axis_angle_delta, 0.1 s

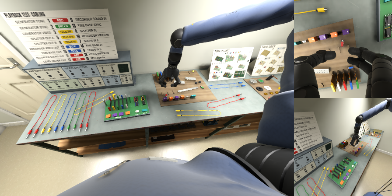R 676 -253 141, 0 0 -100, 26 97 0, 31, tips 0 -30 158, 15 23 160, -15 23 160. Base. Head -7 52. Camera 131 -15 712, 61 -7 -79, -12 -99 0

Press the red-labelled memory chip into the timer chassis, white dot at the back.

position: 0.0 -0.5 -3.8; rotation: 0.03 -0.09 -1.00 1.8; gripper: 2.6; thumb: 0.0 0.3 0.0; index: 0.0 -0.1 0.0; middle: 0.0 -0.1 0.0
base: 0.0 0.0 0.0
